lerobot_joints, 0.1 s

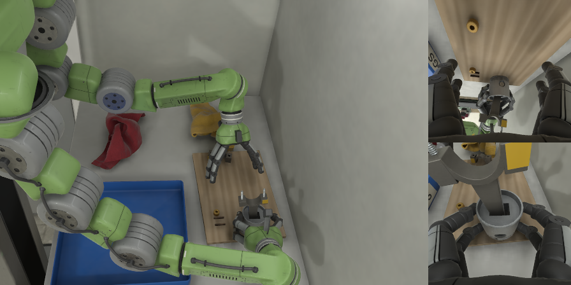R joints 17 24 13 58 106 -130 44, 580 -133 54, 6 86 -51, 100 -7 0, 60, tips 19 -38 146, 18 38 146, -18 35 145, -18 -35 145. L joints -7 -7 72 40 66 -117 -118, 553 21 81, 8 -47 -88, 98 19 -1, 126, tips 18 74 146, 18 -74 147, -18 -74 147, -18 74 147. Torso joints 678. Base. Camera 275 -760 1011, 18 69 -71, 98 -15 10
{"right_j1.pos": 17.2, "right_j2.pos": 24.0, "right_j3.pos": 12.5, "right_j4.pos": 58.1, "right_j5.pos": 106.4, "right_j6.pos": -130.2, "right_j7.pos": 44.3, "right_grip.pos": 48, "right_thumb_x.pos": 18.9, "right_thumb_y.pos": -37.7, "right_thumb_z.pos": 146.4, "right_index_x.pos": 18.4, "right_index_y.pos": 38.5, "right_index_z.pos": 145.9, "right_middle_x.pos": -18.4, "right_middle_y.pos": 35.2, "right_middle_z.pos": 145.4, "right_ring_x.pos": -18.4, "right_ring_y.pos": -34.6, "right_ring_z.pos": 145.3, "left_j1.pos": -7.2, "left_j2.pos": -6.9, "left_j3.pos": 72.1, "left_j4.pos": 39.7, "left_j5.pos": 66.4, "left_j6.pos": -116.6, "left_j7.pos": -118.1, "left_grip.pos": 100, "left_thumb_x.pos": 18.1, "left_thumb_y.pos": 74.5, "left_thumb_z.pos": 146.3, "left_index_x.pos": 18.4, "left_index_y.pos": -74.2, "left_index_z.pos": 146.6, "left_middle_x.pos": -18.4, "left_middle_y.pos": -74.0, "left_middle_z.pos": 146.7, "left_ring_x.pos": -18.4, "left_ring_y.pos": 73.8, "left_ring_z.pos": 146.5, "t1.pos": 677.6, "forward.pos": 0.0, "left.pos": 0.0, "turn_left.pos": 0.0}

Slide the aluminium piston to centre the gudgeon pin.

{"right_j1.pos": 17.3, "right_j2.pos": 23.9, "right_j3.pos": 12.5, "right_j4.pos": 58.1, "right_j5.pos": 106.6, "right_j6.pos": -130.2, "right_j7.pos": 44.3, "right_grip.pos": 36, "right_thumb_x.pos": 17.9, "right_thumb_y.pos": -11.7, "right_thumb_z.pos": 139.4, "right_index_x.pos": 18.4, "right_index_y.pos": 0.5, "right_index_z.pos": 134.9, "right_middle_x.pos": -18.4, "right_middle_y.pos": -0.8, "right_middle_z.pos": 134.4, "right_ring_x.pos": -18.4, "right_ring_y.pos": 1.4, "right_ring_z.pos": 134.3, "left_j1.pos": -7.3, "left_j2.pos": -7.3, "left_j3.pos": 72.9, "left_j4.pos": 39.8, "left_j5.pos": 66.0, "left_j6.pos": -116.7, "left_j7.pos": -116.3, "left_grip.pos": 100, "left_thumb_x.pos": 18.1, "left_thumb_y.pos": 72.4, "left_thumb_z.pos": 146.3, "left_index_x.pos": 18.4, "left_index_y.pos": -73.2, "left_index_z.pos": 146.6, "left_middle_x.pos": -18.4, "left_middle_y.pos": -73.5, "left_middle_z.pos": 146.5, "left_ring_x.pos": -18.4, "left_ring_y.pos": 72.8, "left_ring_z.pos": 146.5, "t1.pos": 677.9, "forward.pos": 0.0, "left.pos": 0.0, "turn_left.pos": 0.0}
